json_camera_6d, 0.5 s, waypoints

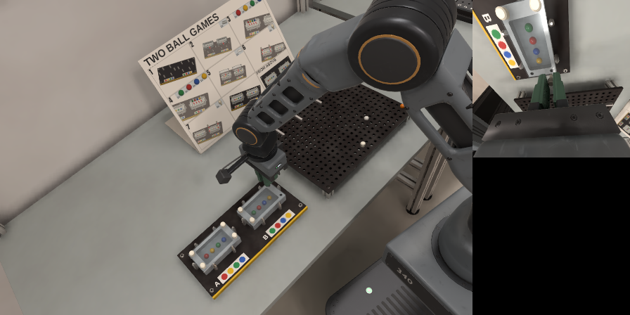R 74 44 854, 20 59 78, -66 -51 55, 10. Base. Camera 751, -19 -59 -78
{"arm": {"position": [0.074, 0.044, 0.854], "rotation": [-0.724, 0.626, -0.288, -0.660, -0.511, 0.550], "gripper": 0.010}, "base": [0.000, 0.000, 0.000]}

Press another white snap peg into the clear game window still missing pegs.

{"arm": {"position": [0.074, 0.047, 0.858], "rotation": [-0.725, 0.624, -0.290, -0.661, -0.513, 0.548], "gripper": 0.000}, "base": [0.000, 0.000, 0.000]}
